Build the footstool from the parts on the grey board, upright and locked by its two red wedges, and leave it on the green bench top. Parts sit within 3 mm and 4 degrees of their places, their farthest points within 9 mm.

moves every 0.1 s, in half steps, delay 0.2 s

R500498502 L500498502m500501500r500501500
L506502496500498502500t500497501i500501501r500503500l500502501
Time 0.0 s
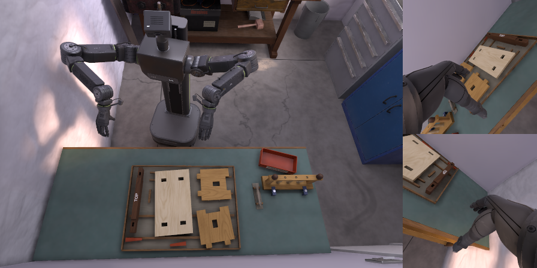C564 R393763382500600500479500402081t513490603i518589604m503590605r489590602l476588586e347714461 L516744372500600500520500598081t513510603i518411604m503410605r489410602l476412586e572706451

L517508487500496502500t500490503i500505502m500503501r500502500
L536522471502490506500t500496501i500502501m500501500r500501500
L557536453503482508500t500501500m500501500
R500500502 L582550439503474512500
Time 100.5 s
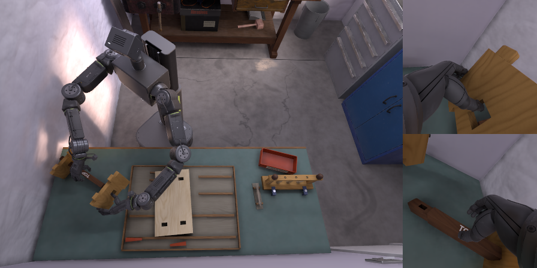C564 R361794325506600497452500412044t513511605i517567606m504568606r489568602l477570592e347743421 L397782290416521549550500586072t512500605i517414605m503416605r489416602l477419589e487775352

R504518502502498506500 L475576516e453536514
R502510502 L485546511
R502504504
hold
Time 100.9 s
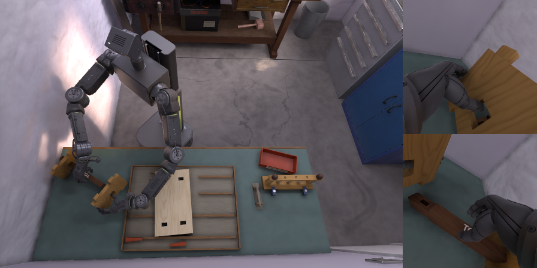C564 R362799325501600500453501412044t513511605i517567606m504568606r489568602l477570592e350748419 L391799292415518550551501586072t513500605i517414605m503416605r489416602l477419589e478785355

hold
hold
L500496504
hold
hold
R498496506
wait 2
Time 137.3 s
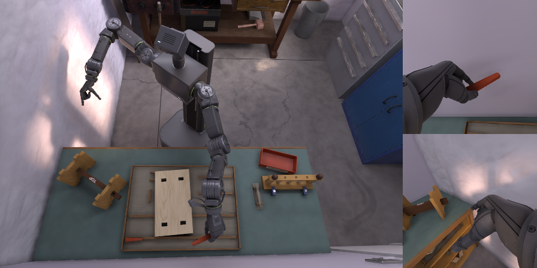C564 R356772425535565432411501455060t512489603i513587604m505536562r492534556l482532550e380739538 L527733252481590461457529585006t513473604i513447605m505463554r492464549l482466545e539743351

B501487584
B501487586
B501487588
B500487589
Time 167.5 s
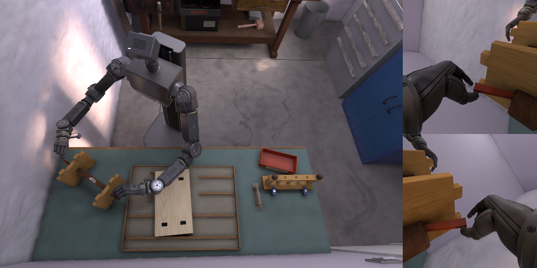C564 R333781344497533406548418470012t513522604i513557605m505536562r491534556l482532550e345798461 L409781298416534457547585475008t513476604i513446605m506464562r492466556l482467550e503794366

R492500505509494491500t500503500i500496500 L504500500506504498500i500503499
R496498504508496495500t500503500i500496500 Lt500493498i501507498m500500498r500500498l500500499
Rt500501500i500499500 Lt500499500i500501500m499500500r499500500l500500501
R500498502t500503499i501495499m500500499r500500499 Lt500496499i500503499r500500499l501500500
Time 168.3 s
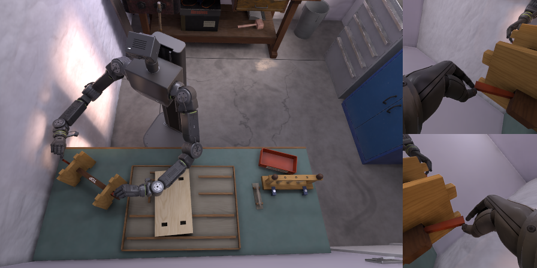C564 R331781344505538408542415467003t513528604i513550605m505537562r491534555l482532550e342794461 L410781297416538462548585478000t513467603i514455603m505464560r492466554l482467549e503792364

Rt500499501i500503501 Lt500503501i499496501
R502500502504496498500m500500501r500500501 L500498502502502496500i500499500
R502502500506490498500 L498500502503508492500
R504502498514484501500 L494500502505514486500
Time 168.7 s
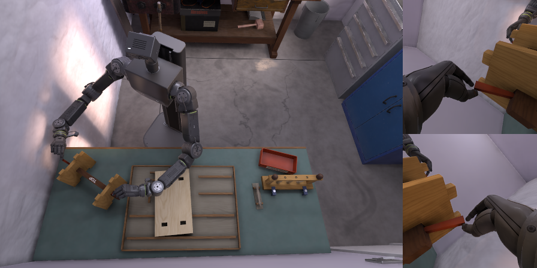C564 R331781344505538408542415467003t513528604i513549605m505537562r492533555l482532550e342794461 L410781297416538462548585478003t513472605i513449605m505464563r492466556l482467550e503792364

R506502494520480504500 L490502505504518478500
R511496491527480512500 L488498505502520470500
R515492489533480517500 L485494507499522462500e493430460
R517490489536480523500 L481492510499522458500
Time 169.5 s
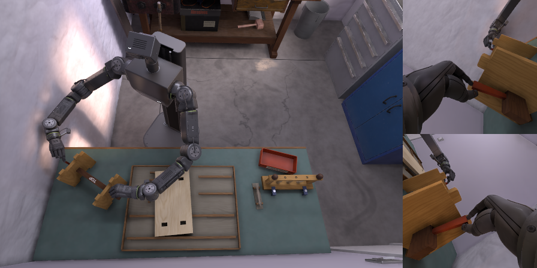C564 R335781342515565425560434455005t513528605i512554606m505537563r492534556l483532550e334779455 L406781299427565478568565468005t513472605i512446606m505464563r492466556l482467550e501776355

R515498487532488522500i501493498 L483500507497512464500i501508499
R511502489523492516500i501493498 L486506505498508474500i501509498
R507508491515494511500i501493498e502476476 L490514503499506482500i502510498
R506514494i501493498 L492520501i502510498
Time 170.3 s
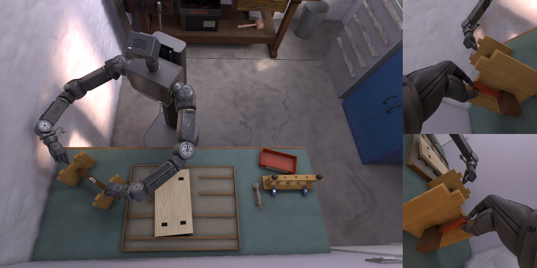C564 R338781339509583445574457448004t513528605i513551605m505537563r492534556l483532550e332766444 L403781301447583483580543459004t513472605i513448606m505464563r492466556l482467550e493763350

hold
R502506500 L498512500
R502496502t500498500i501496499 L500502500t500502500i501507498
R500486504502504498500i500497499 L502492502504496498500
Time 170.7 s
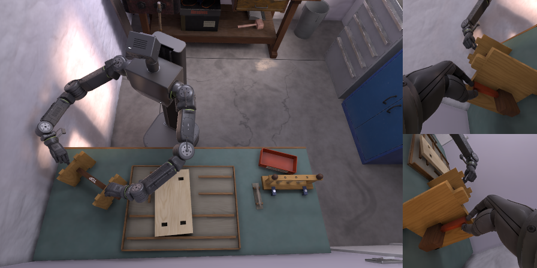C564 R338783339509583445574457448003t513528605i513550605m505537563r492534556l483532550e332767444 L402783301447583483580543459003t513472605i513449606m505464563r492466556l482467550e492764350

R500474506506510494500 L504480504508490497500t500501500i501506498
R500466506509522487500i500501500 L504472504516476497500e526480496
R504464506515532483500i499504501 L504466506522466496500i500499500
R504472504518542479500i499505501 L502472504530458494500i499494501
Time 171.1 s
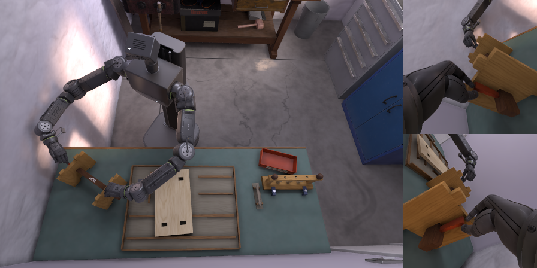C564 R338782339509584447571457444004t513526605i514548604m505537563r492534556l483532550e332766445 L402782300449584483583543463002t513474605i514454604m505464563r492466556l482467550e493764350

R504478500522544474500 L500476504532456494500i499493502
R502484498518538477500 L498484502528462494500i499495501
R502488498515530483500 L498488502520472496500
L500494502512484499500
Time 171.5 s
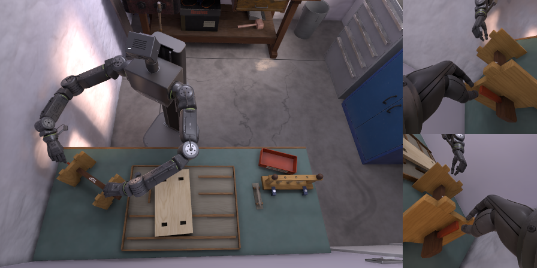C564 R338777340508589455550457425006t513526605i513552605m505537563r492534556l483532550e329762448 L403777301456589486590543491005t513474605i513449605m505464563r492466556l482467550e498759350

hold
hold
hold
hold
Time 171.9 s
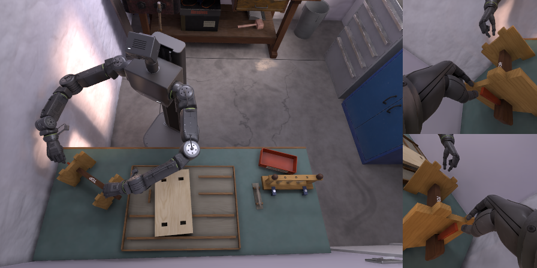C564 R338776340509590458540458418006t513526605i513552605m505537563r492534556l483532550e329760449 L403776301458590489591542503005t513474605i513448605m505464563r492466556l482467550e500757349

hold
hold
R502500502
hold
hold
R502500502
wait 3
R502500502504508496500t500495500i500505500 L500500502504492498500
R504500502507518491500 L498500502510482495500
R504502500515532485500 L498502502519468492500
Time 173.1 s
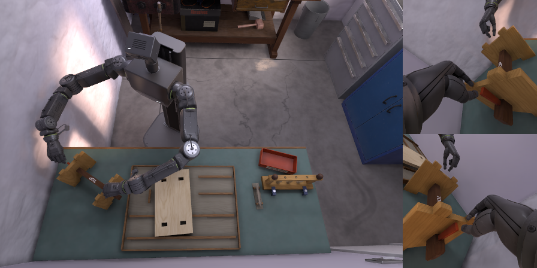C564 R338777340509590458540458418007t513525605i513553605m505537563r492534556l483532550e329760449 L403776301458590489590542503005t513474605i513448605m505464563r492466556l482467550e500757349

R504504498522544478500e498472494 L496504502529456490500
R504506496528554472500 L496504502535446489500
R506508494530558470500 L494504502539440487500
R504508494530562470500 L494504500541436487500
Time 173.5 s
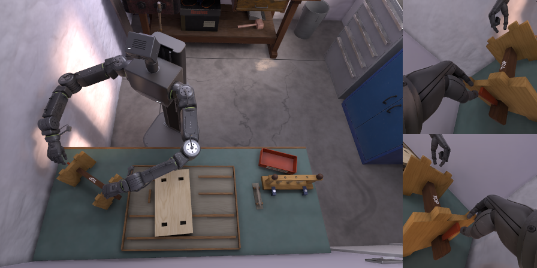C564 R338777339510593465519464409013t513521605i513557605m505537563r492534556l483532550e328758449 L402777301464593493590536525005t513474605i513448605m505464563r492466556l482467550e501754349

R504508494530562470500 L494504500541436487500e470460496
R502508496530564470500 L494506500541436489500
R504510496530560470500 L494506502539440489500
R504512498526552474500 L496510500533448489500
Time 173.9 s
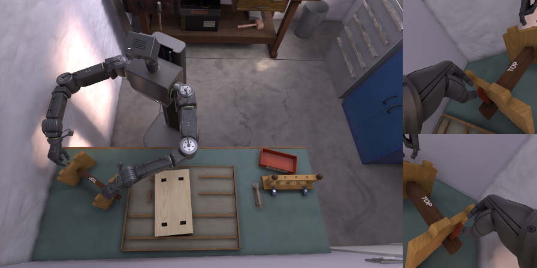C564 R339779338517596477480481404014t513521605i513557605m505537563r492534556l483532550e329753446 L401779301472596504576519562005t513474605i513448605m505464563r492466556l482467550e498748348

R504516498521540480500 L496512502525458492500
R502520500513526489500 L498516502516474495500
R502522502 L500514502508486497500
R502522502 L502510502
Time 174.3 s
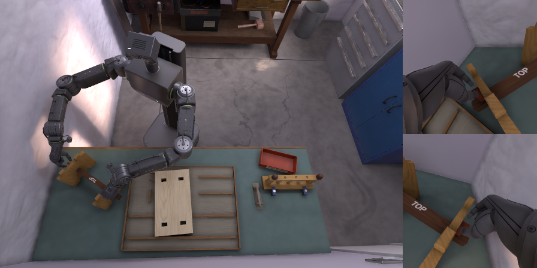C564 R340782338526595485452499412014t513521605i513557605m505537563r492534556l483532550e331751441 L400781301475596515555501584005t513474605i513448605m505464563r492466556l482467550e493744348

R502516502
R502510502500500500500
Rt500504500i500498500 Lt500496500i500502500
R502502502t500506500i500496500 Lt500494500i501504500
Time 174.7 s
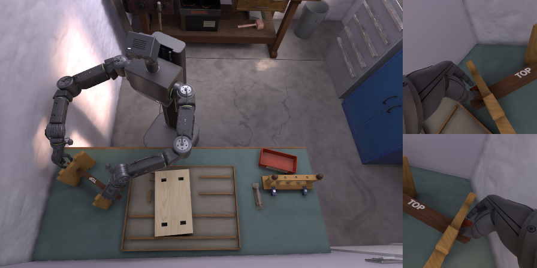C564 R340785338526595486449501414014t513521605i513557605m505537563r492534556l483532550e331753440 L400782301475596516551499586005t513474605i513448605m505464563r492466556l482467550e492744348

Rt500506500i500496500
Rt500506500i500495500 Lt500495500i501504500
Rt500505500i500495500 Lt500494498i500505498
Rt500505500i500495500 L500500502t501492497i501507497m500500498r500500498l500500499
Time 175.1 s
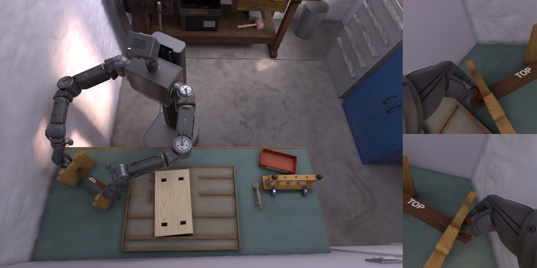C564 R340786338526595486448501414006t513526605i513554605m505537563r492534556l483532550e332753440 L400782301475596516551499586000t513470605i514451605m505464563r492466556l482467550e492744348

Rt500506500i501495500 Lt501491497i501508497l500500498
Rt500502499i500498499 Lm500500498r500500498
Rt501514495i502487495m500500498r500500498l500501499 Lt500494498i501506499m500500498r500499498
Rt503525487i505475487m500500497l500500498 Lt500494498i501507498l500500499
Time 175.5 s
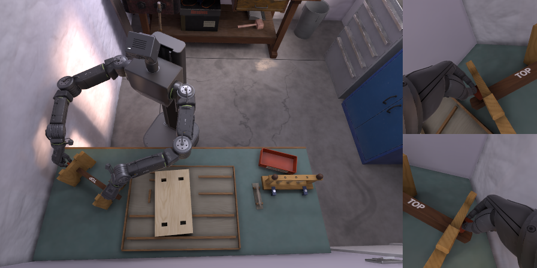C564 R340786338526595486448501414000t513530605i513550606m505537563r492534556l483532550e332753440 L400782301475596516551499586000t514465603i514454604m505464561r492466554l482467549e491744348

Rt504532482i506470482r500500497 Lt500493497i501508497m500500498
R500500502m500500497l501500498 L502504504t500491497i501509497r500500499l500499499
R502502502498500498500i506470482r500500498l501500498 L502506502t499500500i500501500m500500503r500501503l500500502
R502504500m500500497r500500498 L502510502502500502500t501488495i502512495m500500502r500501501l501500501
R502510500498500496500i506469482r500500498l500500498 L500516500502500504500t499499500i500501500m500500503r500500503l501501502
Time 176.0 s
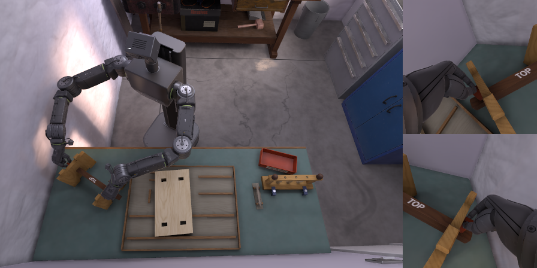C564 R340786338526595486448501414000t513533604i514549605m505537559r492534553l482533548e332753440 L400782301475596516551499586000t514464603i514455604m505464559r492465552l482467548e491744348

R502514498498500496500 L500520500t501487494i503513494m500499500r500500499l501500500
R502518498498500496500i506470482m500500498r500500498l500500498 L500526500502500504500t503476487i505523486m500500498r500500498l500500498
R500522498498500498500 L498530500502500504500t503471483i504528482
R500526496498500498500m500500498r500500498l500501498 L496532500i500527482m500500497r500500498
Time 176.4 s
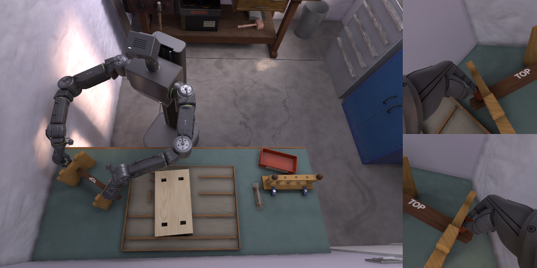C564 R340786338528595484448501414000t513533604i514549605m505537557r492533551l482533546e331754440 L400782301473595516551500586000t514464604i516456605m505464561r492466555l482467549e492745348

R500526496 L498534498502500502500i504528482m500500497r500500498l501500498
R500524498i507469482m500500498r500501499 L500532498r500500498
R502524498 L502532498m500500497r500500498l500499498
R502526498 L502532498e498508500
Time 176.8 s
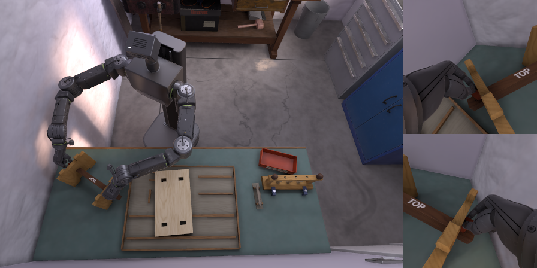C564 R340789338529594482448500414000t513532604i514548605m505537555r492533549l482534544e332756440 L400784302471594517551501586000t511464603i515456605m505463558r492466552l482467547e492747348

R502526498 L500532498m500500498r500500498l500500498e498504500
R502524498t504531483m500501499r500501499l500501499e500504502 L500532498m500500498r500499498l500500498
R502522498 L500530498
R500516498 L500528498
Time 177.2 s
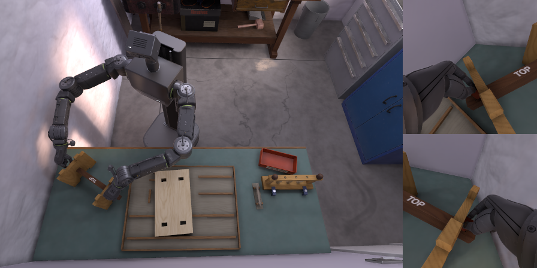C564 R340791338529594482448500414000t513532604i513548605m506537553r492534548l482534543e332757440 L400787302470594517551501586000t511464603i515456605m505463555r492466550l482466545e492748348

L502528500m500499499r499499499l500499499
Rr499501499 L502526500
hold
R502510498
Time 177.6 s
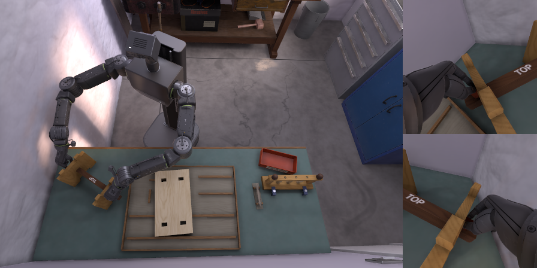C564 R340793338529594482448500414000t513532604i513548605m506538553r492535547l482535543e332757440 L400789302470594517551501586000t511464603i515456605m505463553r492465548l482466543e492748348

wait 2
R502512498 L500518498
L500520498
R502514498 L500524498
R502514496 L502528498
L502528498
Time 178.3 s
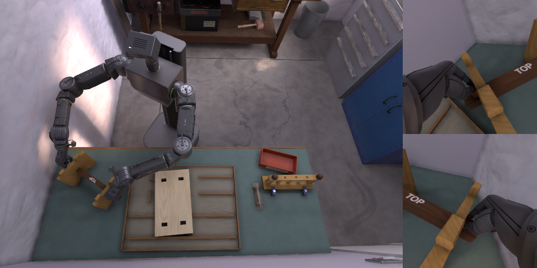C564 R340793338529594482448500414000t513532604i513548605m506538552r491536547l482535542e332757440 L400790302470594517551501586000t511464603i515456605m505462553r491465547l482465543e492748348

L502528500
hold
hold
hold
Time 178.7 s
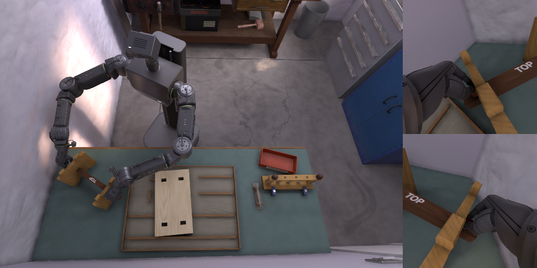C564 R340794338529594482448500414000t513532604i513548605m506538552r491536547l482535542e332757440 L400792302470594517551501586000t511464603i515456605m505462553r491465547l482465543e492749348

R500512498 L500518498
R502514498 L500516498
hold
R502514498
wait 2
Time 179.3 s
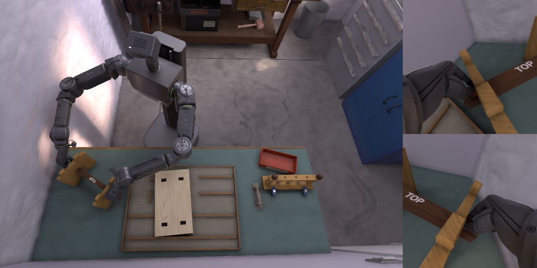C564 R340794338529594482448500414000t513532604i513548605m506538552r491536547l482535542e332757440 L400792302470594517551501586000t511464603i515456605m505462553r491465547l482465543e492749348

hold
Rt503524489i505477488 L502514500t505473484i505527482r500499500
R502508498t501509497i502491497 L502512500t504480490i503520488m500500502r500500501l500500501
R502504500t500499500i500501500 L502506500t502497498i500504497m500501506r500501503l500501503
R502502502500500500500t500499500 L502502502500500500500t501509501i498493501r500500505l501502506
R502500502t500499500i499502500 L504494502t501511501i498491501m500501507r500501504l501501504
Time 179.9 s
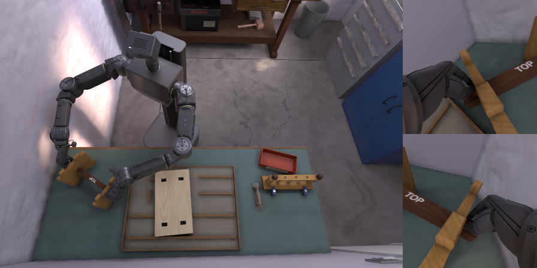C564 R340794338529594482448500414000t513531604i513548605m506538552r491536547l482535542e332757440 L400792302470594517551500586000t512464603i515456605m505462553r491464548l482465543e492749348

R502496504t500499500i499502500 L508488501498500504500t500512502m500501503
Rt500494500i499506500m500500501r500499501l500500501 L518480503499496510500t500511502m500500503r500500502l500500501
Rt500491499i500507500m500500502r500498503 L528478500498494520500t500503501r500500502l500500501
Rt500493500m500500504r500499505l500499503 L538482499497490532500t500499500l500500501
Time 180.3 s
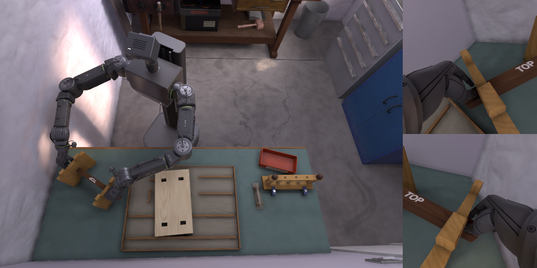C564 R340795337529594482448500414003t513528605i513550605m506538552r491536547l482535542e331757441 L400792301470594517551500586004t513473604i513449605m505464561r491466552l482467548e493749348

R502498502i500503500m500499507l501497504 L544488499495486541500t500497500l500500501
R500496502m500499506r500500502l501498505 L546494500495486544500r500500501l500500501
R496490504498500500500m500498504r500501503 L542494501495486542500
R493484511492502497500m500499503 L532496501497490534500
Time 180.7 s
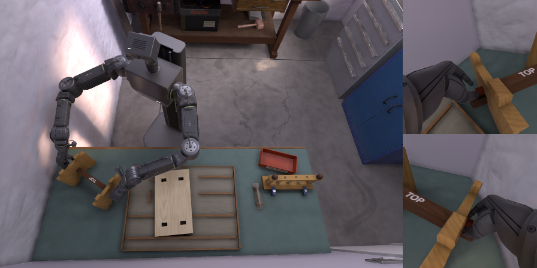C564 R340794338529594482448500414014t513521604i513557605m506538557r491534551l482533545e331757441 L405788301455588513546510588007t513475605i513447605m505463562r491466554l482467549e503751349

R487478519486506495500t500501500m500500502r500500502l500500501 L522496502498494522500r500501501l501500501
R482478529475510490500l500500501 L512498503499496512500
R479478536465514487500
R477480540459516483500r500500501
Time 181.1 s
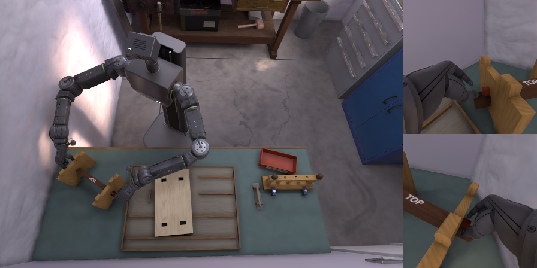C564 R339792339530593479447497415014t513521605i513558605m506536562r491535554l482532549e330757444 L410787300437577508536521591006t513474605i513447605m505463562r491466555l482467550e514756352

R479484540459514483500
R484488531465512487500r500499501
R490492523473508490500
hold
